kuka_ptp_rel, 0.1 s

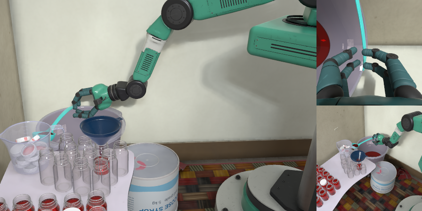R joints -21 101 60 -14 -49 11, 735 312 332, 78 50 -37, 37 11 92, 12, tips 18 -36 146, 18 -8 133, -18 -8 133, -18 -31 147. Torso joints 514. Camera -198 1055 872, 54 -73 -42, -79 -61 4

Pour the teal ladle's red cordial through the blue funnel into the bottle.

PTP_REL {A1 -0.29, A2 1.57, A3 -4.38, A4 -0.33, A5 2.75, A6 0.83}
GRIP(12.2)
